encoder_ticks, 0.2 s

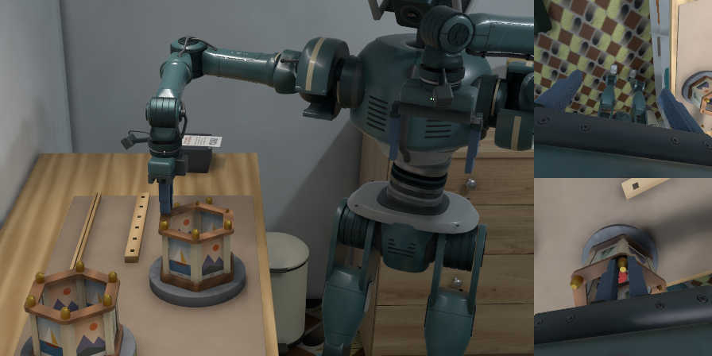R joints 53 92 -58 113 -91 85 -84, 347 -451 173, 1 -1 -100, -96 -26 -1, 15. L joints 132 21 -112 73 -51 97 -133, 486 113 439, 0 0 -100, 0 -100 0, 110. Torso joints 476. Base. Camera 1663 298 934, -84 -33 -42, -38 93 2
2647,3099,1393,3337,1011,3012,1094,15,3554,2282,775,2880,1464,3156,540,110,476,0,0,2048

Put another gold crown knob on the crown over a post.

2646,3099,1392,3337,1010,3010,1094,36,3554,2281,775,2880,1464,3156,540,110,476,0,0,2048
